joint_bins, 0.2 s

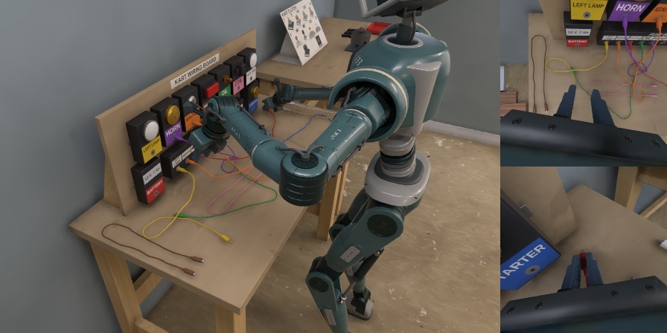R joints 28 29 -28 65 -4 -47 59, 625 -410 22, 67 -37 -64, -49 -87 -1, 12. L joints 48 87 -47 121 79 -64 20, 444 367 273, 48 -12 -87, -25 -97 0, 28. Torso joints 457. Base. Camera -105 1077 882, 39 -71 -59, -88 -48 -1

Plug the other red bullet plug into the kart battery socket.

118 134 130 159 131 108 128 1 128 128 128 128 128 128 128 64 128 128 128 128
